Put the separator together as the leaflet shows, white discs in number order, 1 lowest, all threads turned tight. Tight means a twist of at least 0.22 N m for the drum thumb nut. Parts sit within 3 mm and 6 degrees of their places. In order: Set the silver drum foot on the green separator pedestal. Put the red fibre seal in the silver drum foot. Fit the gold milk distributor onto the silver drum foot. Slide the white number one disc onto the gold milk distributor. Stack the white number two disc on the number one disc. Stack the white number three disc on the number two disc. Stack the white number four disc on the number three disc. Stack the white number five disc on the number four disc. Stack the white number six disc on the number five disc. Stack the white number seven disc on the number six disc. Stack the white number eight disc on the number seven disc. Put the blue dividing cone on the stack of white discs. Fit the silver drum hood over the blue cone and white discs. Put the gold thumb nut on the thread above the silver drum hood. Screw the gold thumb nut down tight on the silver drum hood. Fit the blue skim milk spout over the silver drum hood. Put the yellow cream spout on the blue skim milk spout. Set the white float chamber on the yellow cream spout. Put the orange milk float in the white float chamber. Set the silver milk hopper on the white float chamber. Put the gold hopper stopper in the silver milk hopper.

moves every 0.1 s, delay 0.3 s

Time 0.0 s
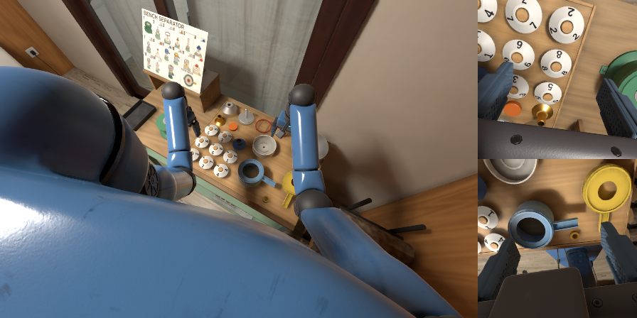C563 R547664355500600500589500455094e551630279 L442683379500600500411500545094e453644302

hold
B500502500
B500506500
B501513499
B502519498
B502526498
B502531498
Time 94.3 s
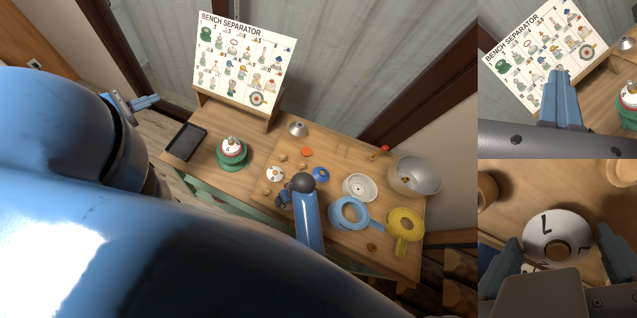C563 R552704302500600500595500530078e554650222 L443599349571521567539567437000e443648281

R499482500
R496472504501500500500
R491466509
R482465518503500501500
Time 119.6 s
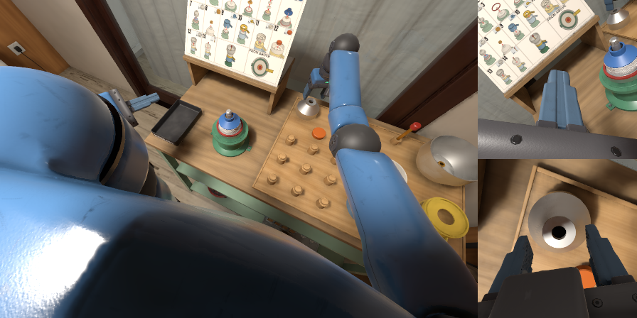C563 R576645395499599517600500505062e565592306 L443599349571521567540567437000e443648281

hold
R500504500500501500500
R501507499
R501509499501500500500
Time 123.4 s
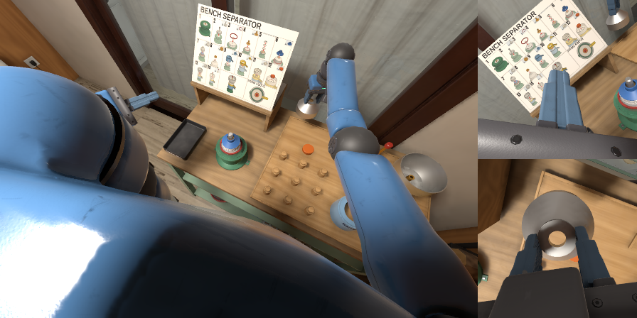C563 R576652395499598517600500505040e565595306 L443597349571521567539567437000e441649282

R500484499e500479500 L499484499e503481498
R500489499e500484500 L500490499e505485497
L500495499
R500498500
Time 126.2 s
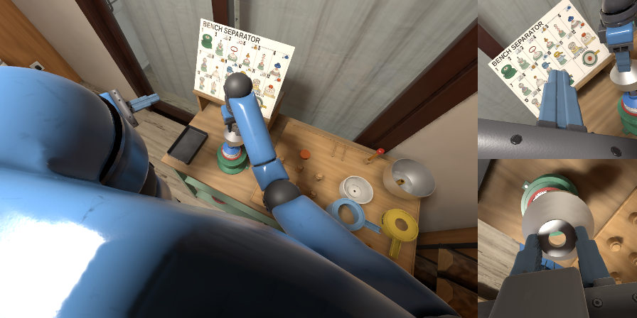C563 R497651360495599514596500529040e528622283 L443599349571521567540567437000e443648281

R500531499
R500523500
R500515500
R500506500
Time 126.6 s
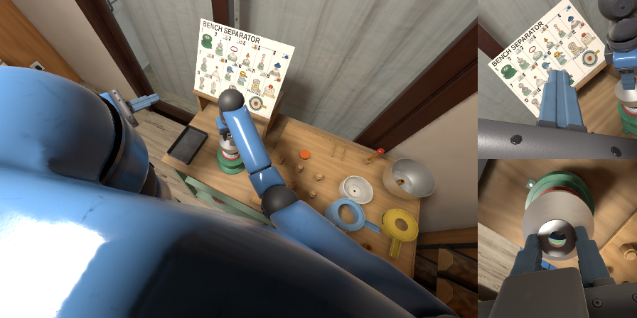C563 R491665358495599514595501530040e527624280 L443599349571521567539567437000e443648281

hold
hold
R501501499502500500500
R502503497504499500500
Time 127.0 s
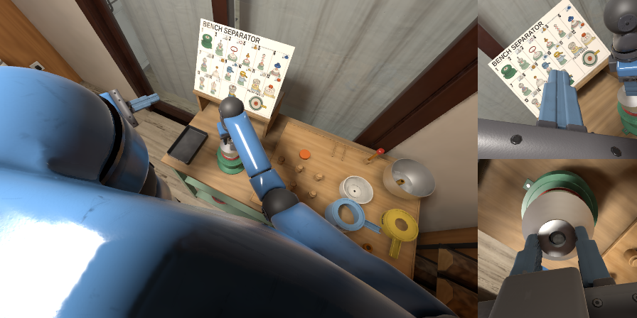C563 R491671358495599514595501530040e527626279 L443599349571521567540567437000e443648281

R501509498
R500514499
R500510500
R500504500
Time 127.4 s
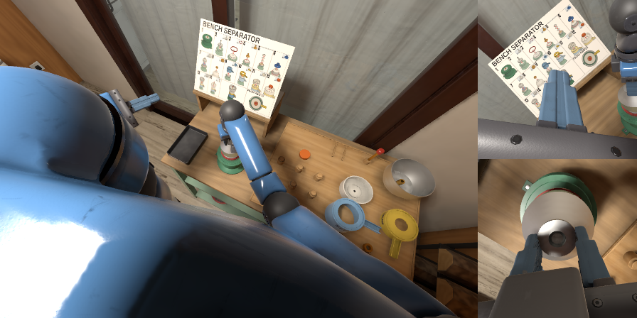C563 R492672358495598517595500531040e528627277 L443599349571521567540567437000e443648281

R500501500
hold
hold
R500500499500500500516
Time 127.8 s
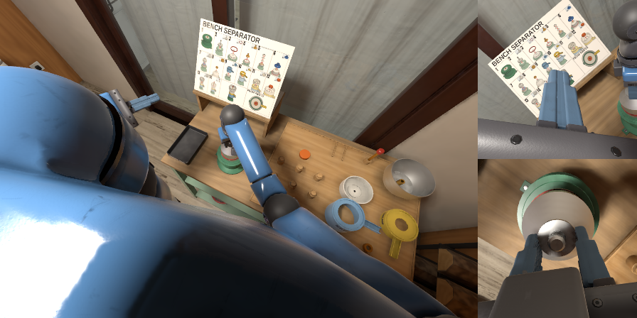C563 R492676358495598517595500531040e528628276 L443599349571521567540567437000e443648281

hold
R500500500
hold
hold
hold
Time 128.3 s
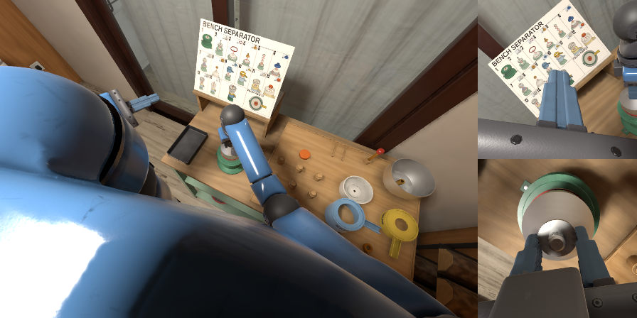C563 R492676358495598517595500531040e529628276 L443599349571521567540567437000e443648281

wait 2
R500492500500500500492
R502485499
R507482495
R515484489500501500500
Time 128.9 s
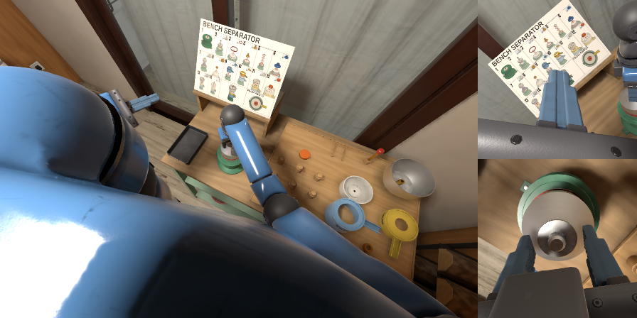C563 R492676358495598517595500531056e528628276 L443599349571521567540567437000e443648281

R527490480499502500500
R537496473499502500500
R543501469498503500500
R544505468498505500500
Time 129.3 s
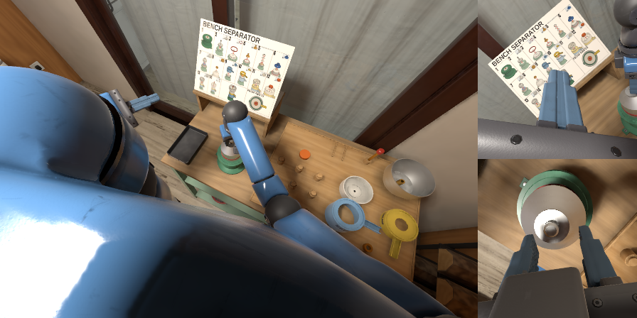C563 R494670356495598517595500531048e530630274 L443599349571521567540567437000e443648281

R544508467498505500500
R544509467497504500500
R544509467497504500500
R543510467498505500500
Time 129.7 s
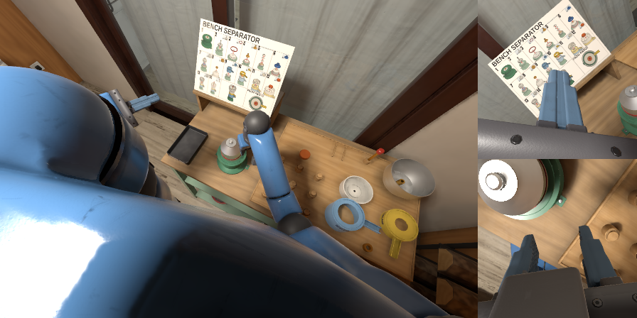C563 R510668345495599516596501527048e539639263 L443599349571521567539567437000e443648281

R543510467498505500500
R544510468497505499500
R544510468497505499500
R543510468498504500500
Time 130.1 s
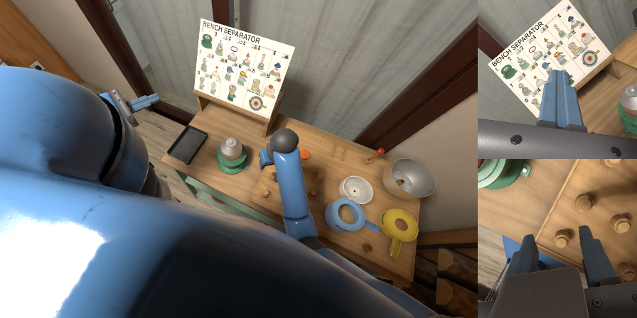C563 R531673328495599513598502519048e548646249 L443599349571521567539567437000e443648281

R543510467498504500500
R543510467498505499500
R543510468498505499500
R544510468498504499500
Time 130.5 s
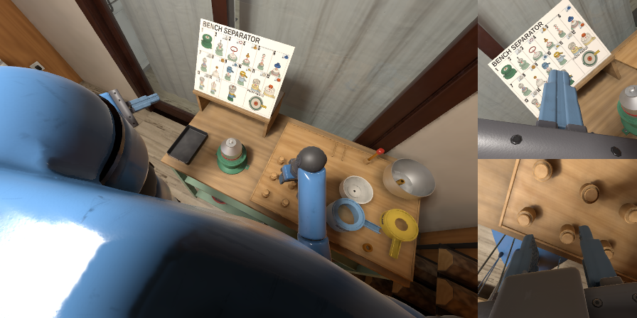C563 R550677314496599510599503512048e553649234 L443599349571521567539567437000e443648281

R544509468498504499500
R544509468498504499500
R544510469498504499500
R544510469497505499500
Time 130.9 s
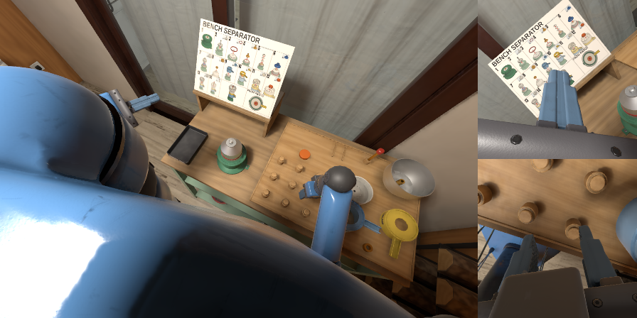C563 R569681300497600508600503505048e553650222 L443599349571521567539567437000e443648281

R545510469497505499500
R545510469498504498500
R545510469498504498500
R545511469498504499500
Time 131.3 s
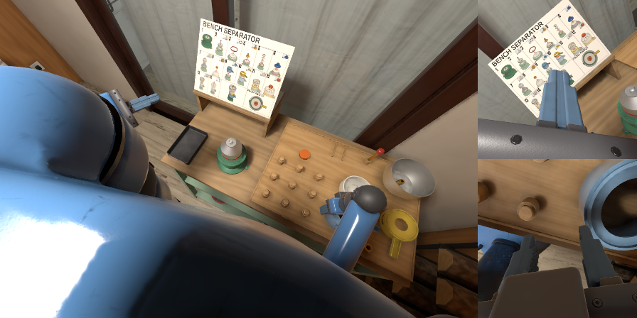C563 R588685286497600505600503498048e550650218 L443599349571521567539567437000e443648281

R545512470498504499500
R545515470498504499500
R544518472498504499500
R542522474498504499500
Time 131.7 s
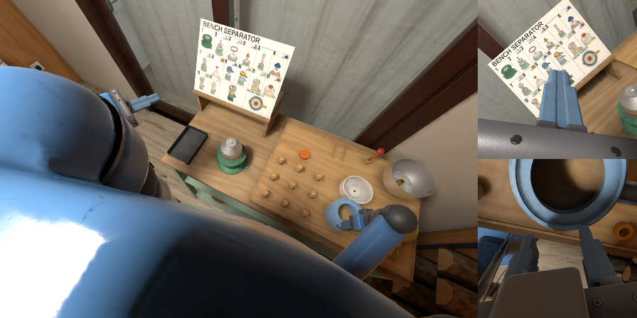C563 R608690272498600503600502492048e550650220 L443599349571521567540567437000e443648281

R533526479
R523527486499501498500
R513522492
R506514497499500499500
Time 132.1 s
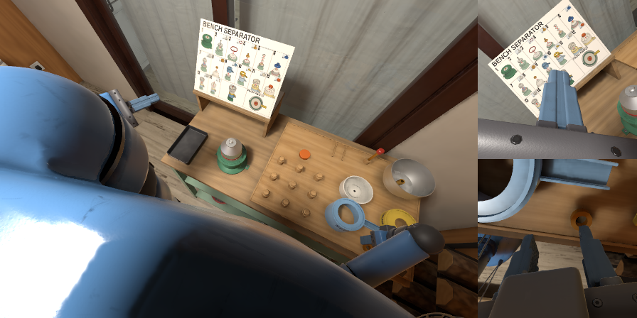C563 R626698260498600501599502486048e556650224 L443599349571521567539567437000e443648281

R502507500
hold
R500500500
hold
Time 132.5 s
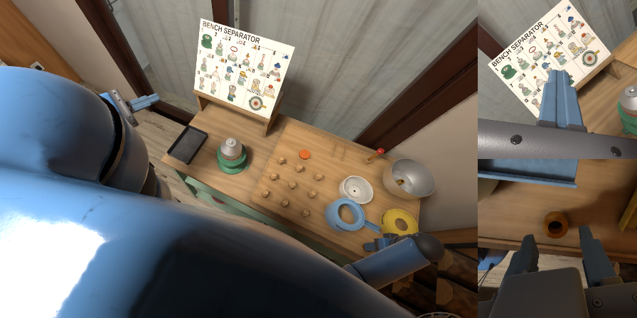C563 R633707255500600500599500485048e559650225 L443599349571521567539567437000e443648281

R500501500500501500500 L500500500
R499503502500504500500
R498505503500507500500
R498509502
R499513501
